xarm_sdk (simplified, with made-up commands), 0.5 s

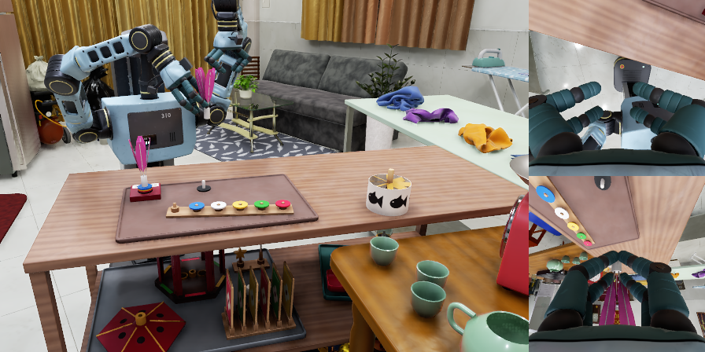R 538 20 1082, 36 50 -79, -82 58 0, 0, tips 19 -5 130, 19 8 130, -19 10 132, -19 -11 132. L 368 183 1132, 0 0 -100, 0 -100 0, 35, tips 19 25 110, 19 -25 110, -19 -25 110, -19 25 110. Base. Camera 1613 -366 1332, -81 44 -37, 48 88 0
right.set_servo_cartesian([538.4, 20.0, 1081.9, -179.8, 37.8, -125.0])
right.set_gripper_position(0)
right.move_thumb(18.6, -4.7, 130.3)
right.move_index(18.6, 8.3, 130.2)
right.move_middle(-18.6, 10.0, 131.9)
right.move_ring(-18.6, -10.8, 132.0)
left.set_servo_cartesian([367.5, 183.2, 1132.5, 180.0, 0.1, 0.0])
left.set_gripper_position(263)
left.move_thumb(18.6, 25.3, 109.6)
left.move_index(18.6, -25.4, 109.7)
left.move_middle(-18.6, -25.4, 109.7)
left.move_ring(-18.6, 25.2, 109.7)
base.move(0.0, 0.0, 0.0)

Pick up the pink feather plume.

right.set_servo_cartesian([538.1, 20.0, 1082.1, -179.7, 37.9, -125.0])
right.move_thumb(18.6, -2.2, 129.2)
right.move_index(18.6, 5.0, 128.8)
right.move_middle(-18.6, 2.2, 129.4)
right.move_ring(-18.6, -2.4, 128.8)
left.set_servo_cartesian([367.2, 183.2, 1132.6, 180.0, 0.1, 0.0])
left.move_thumb(18.6, 25.6, 109.7)
left.move_index(18.6, -25.7, 109.8)
left.move_middle(-18.6, -25.7, 109.8)
left.move_ring(-18.6, 25.5, 109.8)
base.move(-8.7, 37.1, -11.8)
